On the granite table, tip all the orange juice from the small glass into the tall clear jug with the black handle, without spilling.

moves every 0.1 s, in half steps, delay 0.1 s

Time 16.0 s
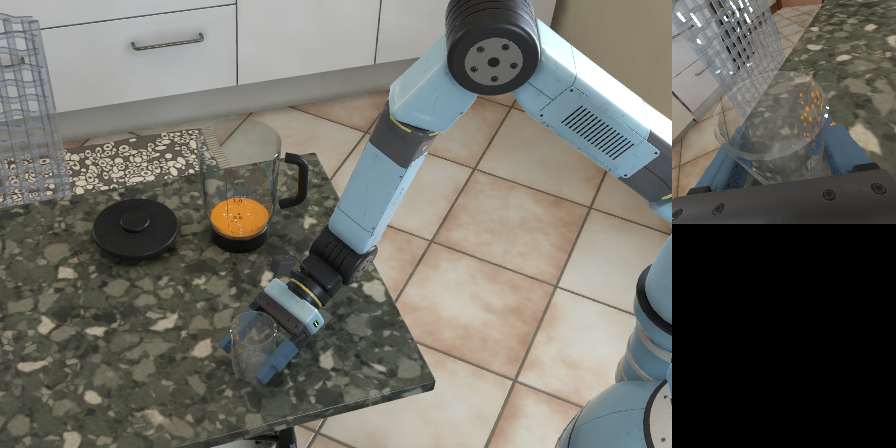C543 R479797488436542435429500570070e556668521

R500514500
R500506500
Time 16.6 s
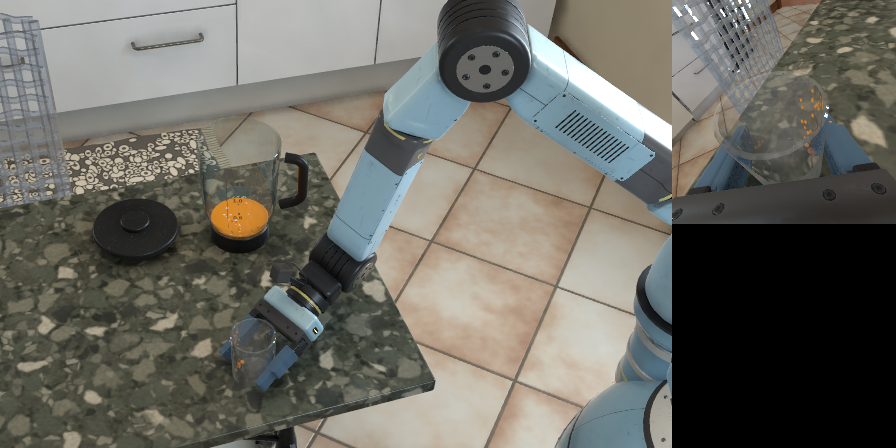C543 R479799488437542435428500570070e555670521

R500498500500500500500
R500498500
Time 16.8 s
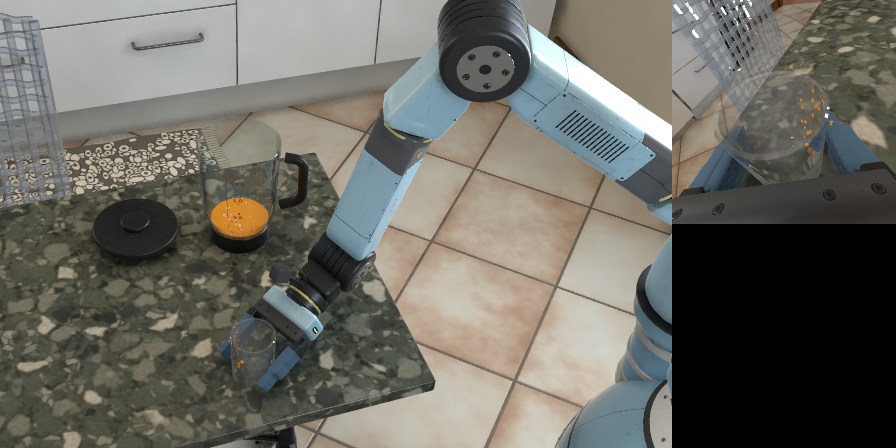C543 R479799488437542435428500570087e555670521

hold
hold
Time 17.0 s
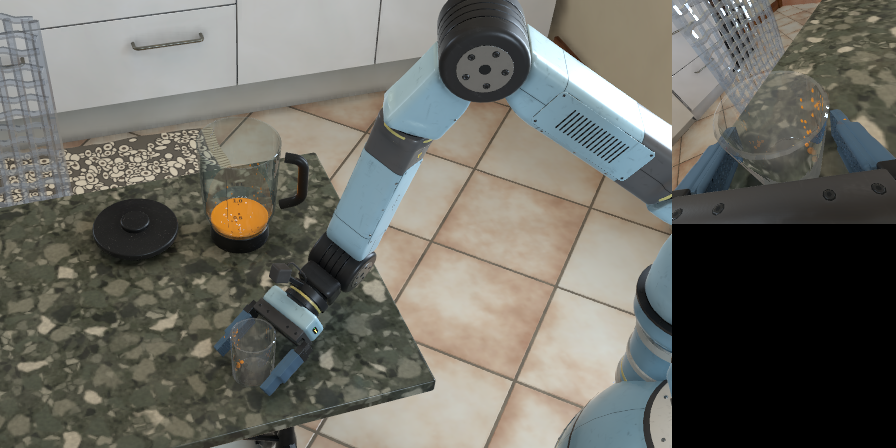C543 R479799488437542435428500570094e555670521

R502494502e502498494
R509488507
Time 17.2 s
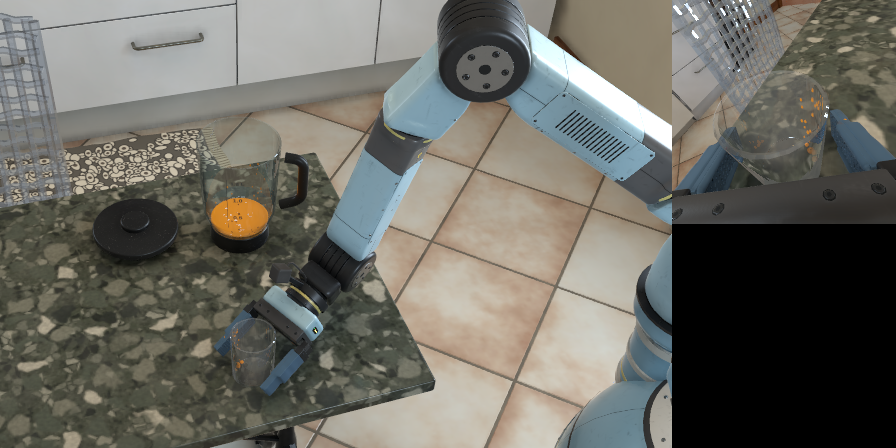C543 R479799488437542435428500570094e555670520

R517472515
R526454528
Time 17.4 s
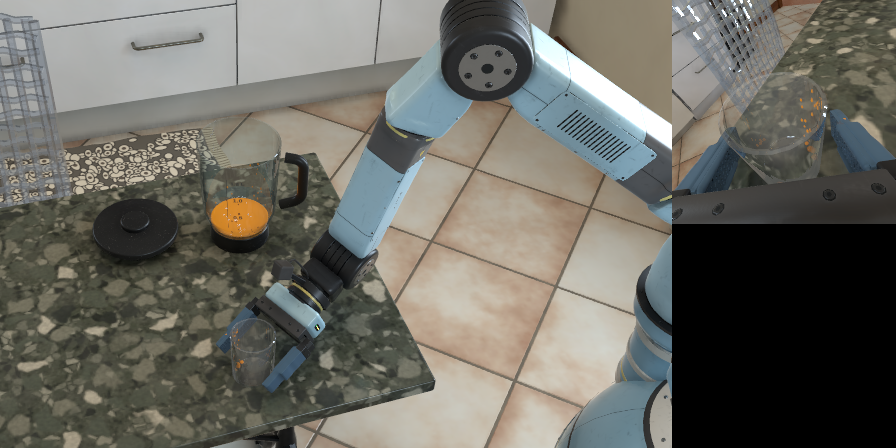C543 R481796490437542435428500570094e556667521

R535436537
R543418543
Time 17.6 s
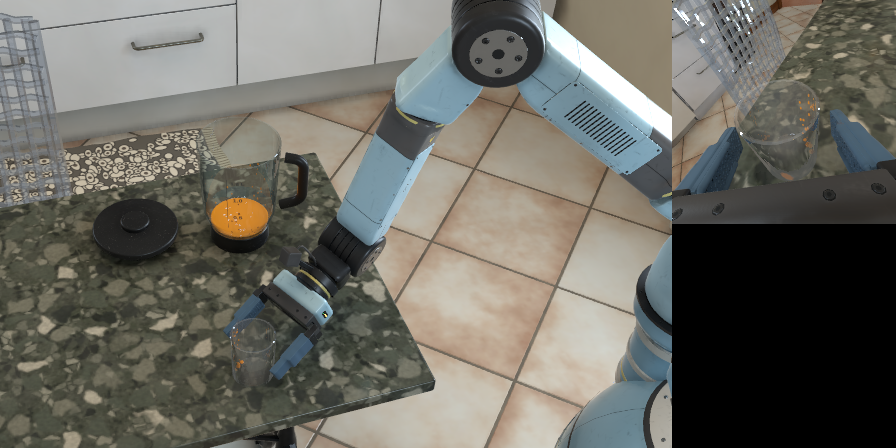C543 R485790494437542435428500570094e561661523

R541412543e567428515
R537416539e565436509
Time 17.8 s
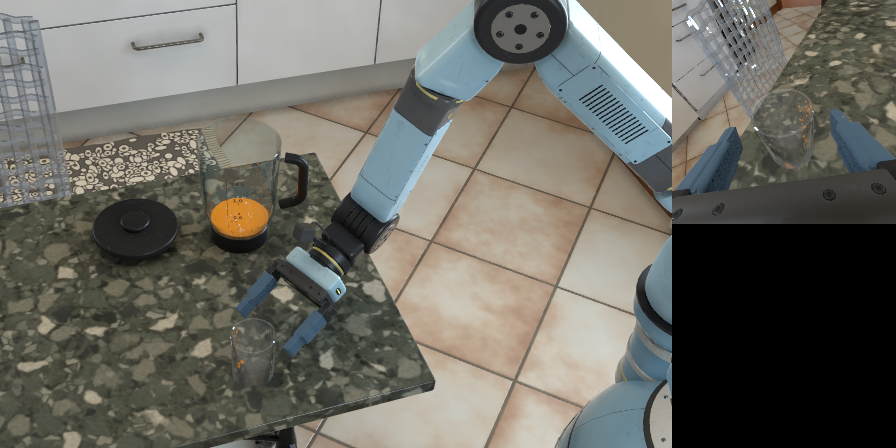C543 R489780499437542435428500570094e569653525

R528434526
R517454519
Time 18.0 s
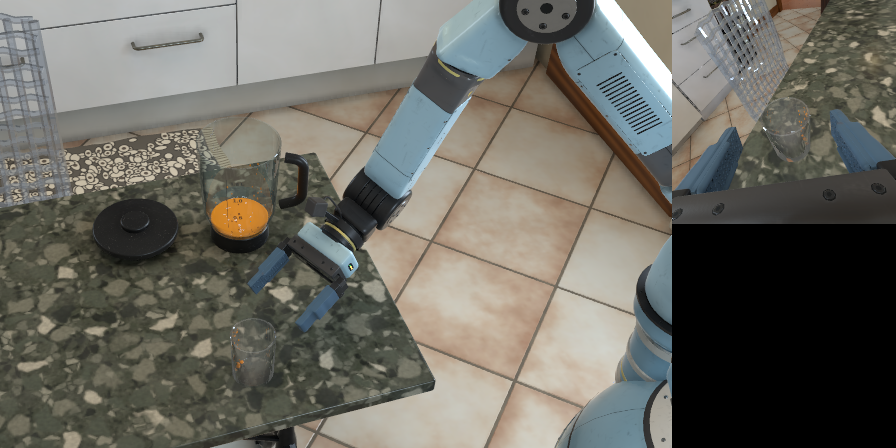C543 R493773502437542435428500570094e575647526

R509474509
hold
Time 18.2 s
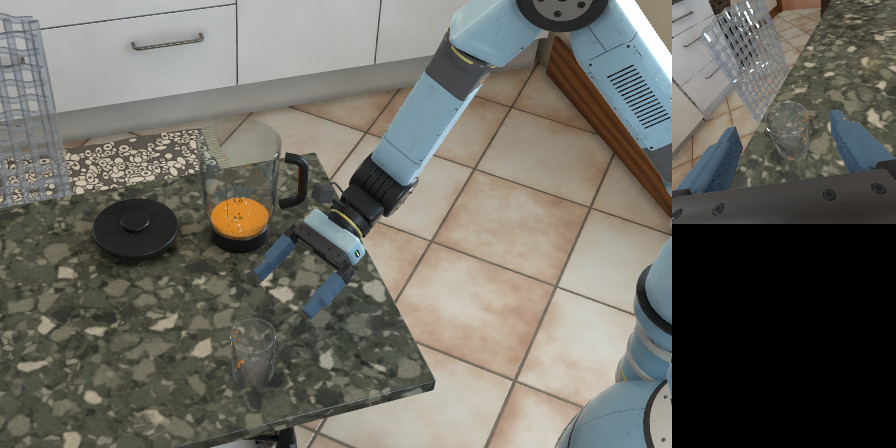C543 R494770503437542435428500570094e577645527

R500496500
hold
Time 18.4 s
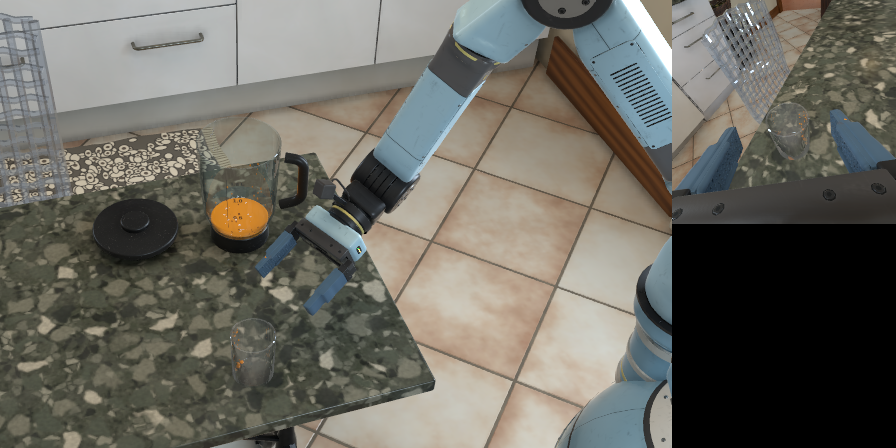C543 R494770503437542435428500570094e578645527

hold
hold
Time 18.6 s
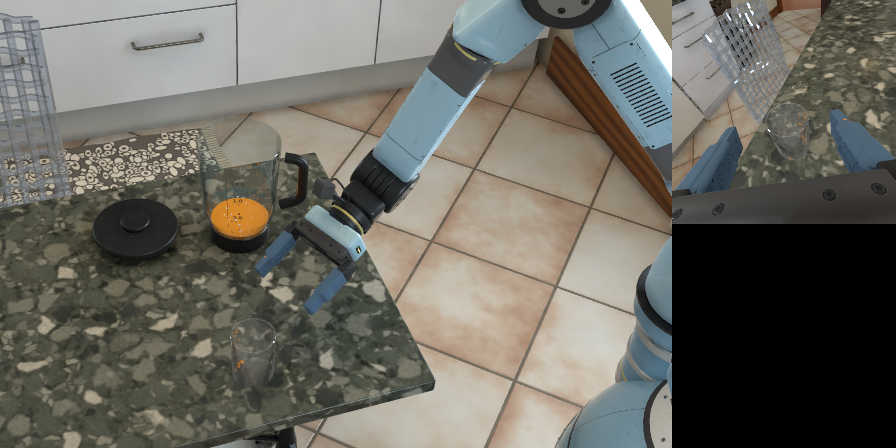C543 R494770503437542435428500570094e578645527

hold
hold
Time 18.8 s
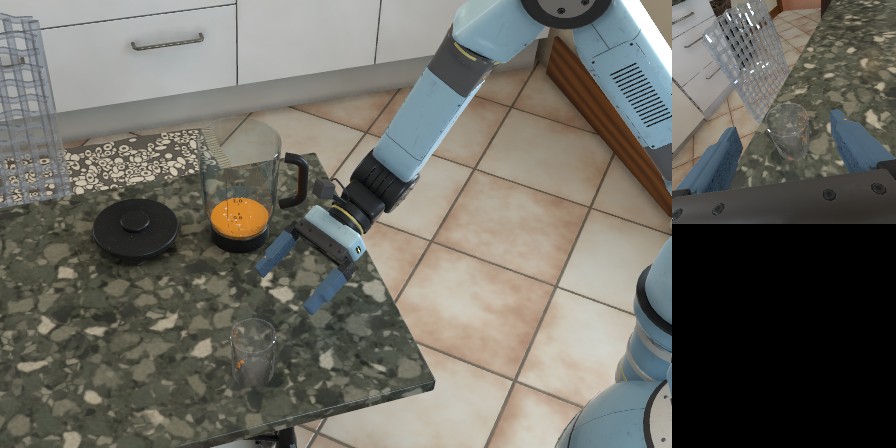C543 R494770503437542435428500570094e578645527

hold
hold
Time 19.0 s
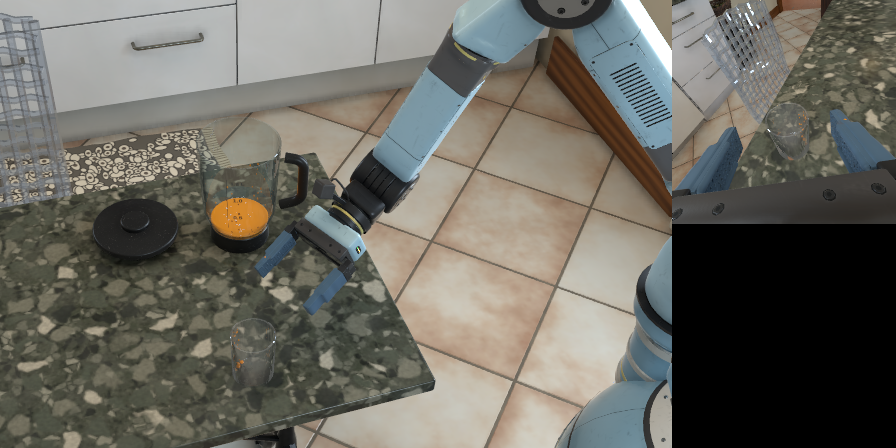C543 R494770503437542435428500570094e578645527

hold
hold
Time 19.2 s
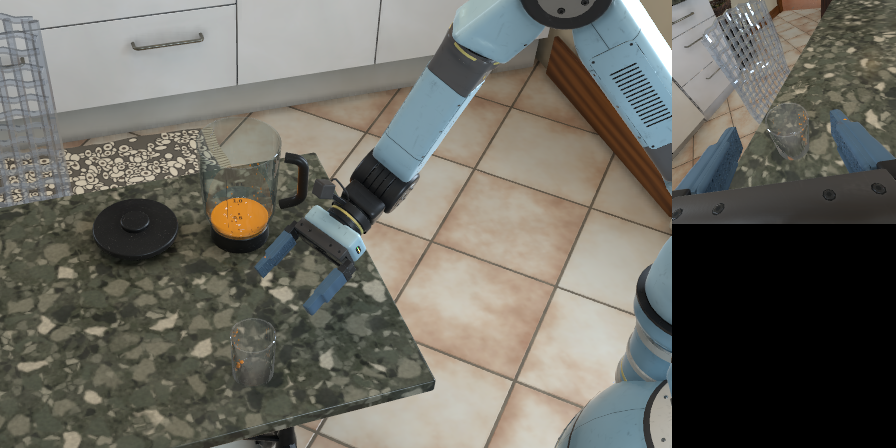C543 R494770503437542435428500570094e578645527

hold
hold
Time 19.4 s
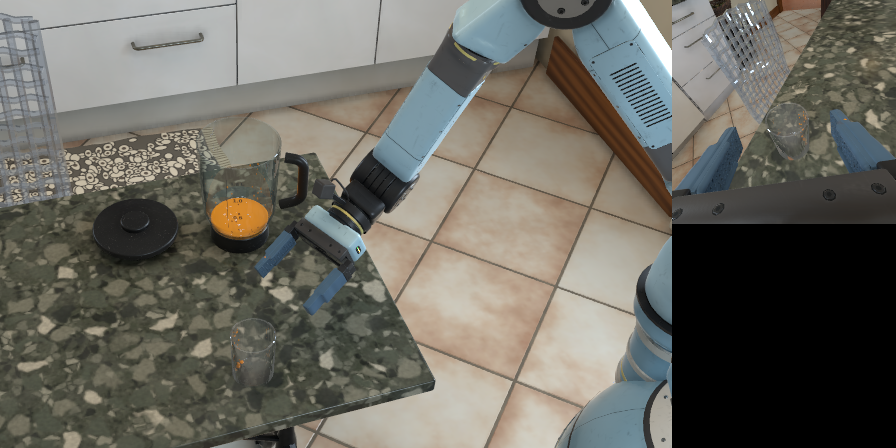C543 R494770503437542435428500570094e578645527

hold
hold
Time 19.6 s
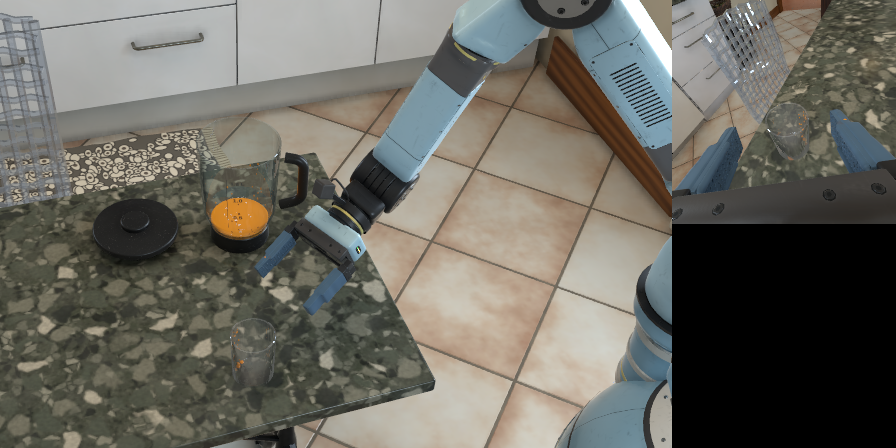C543 R494770503437542435428500570094e578645527

hold
hold
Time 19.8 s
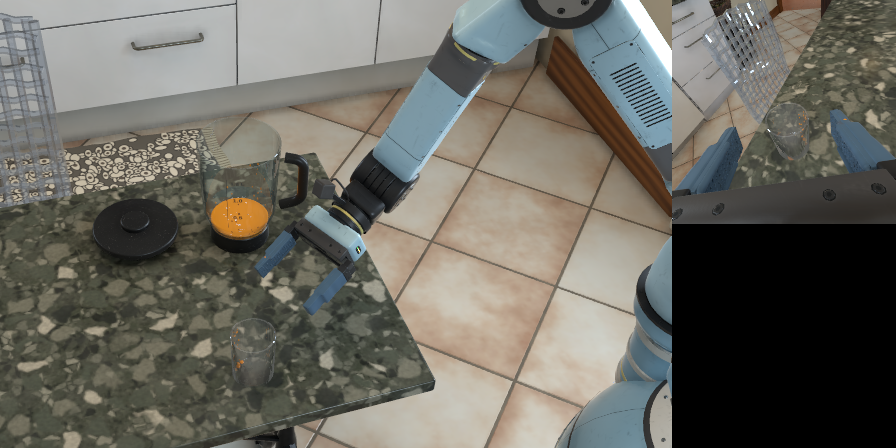C543 R494770503437542435428500570094e578645527

done
